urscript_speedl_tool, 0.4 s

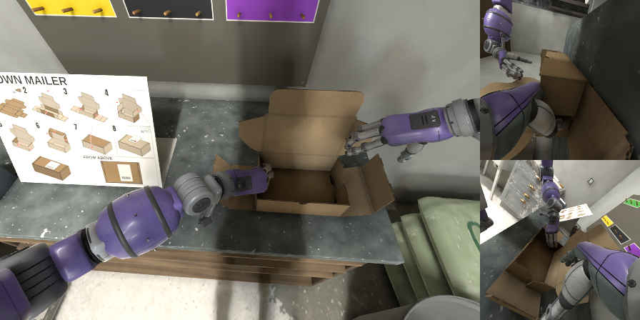R 308 390 298, -3 98 22, -98 -7 16, 96, tips 15 -12 123, 21 106 124, 4 106 125, -12 106 122. L 51 531 326, 23 67 71, -97 22 12, 0, tips 14 -45 121, 20 -55 124, 4 -57 124, -13 -59 122. Base. Head -2 54. Camera 558, 0 81 58, 100 0 0

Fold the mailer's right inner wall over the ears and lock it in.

speedl(in_tool([-0.021, -0.075, -0.002, -0.08, -0.06, -0.01]), a=5) # right
rq_move(7) # right
set_thumb([0.001, 0.017, 0.004]) # right
set_index([0.001, -0.009, 0.003]) # right
set_middle([0.000, -0.009, 0.000]) # right
set_ring([0.000, -0.018, 0.001]) # right
speedl(in_tool([0.000, 0.000, 0.000, 0.00, 0.00, 0.00]), a=5) # left
rq_move(255) # left
set_thumb([0.003, 0.000, -0.002]) # left
set_index([0.000, 0.000, 0.000]) # left
set_middle([0.000, 0.000, 0.000]) # left
set_ring([0.001, -0.002, 0.003]) # left
set_base([0.000, 0.000, 0.000])
set_head([0.00, 0.00])
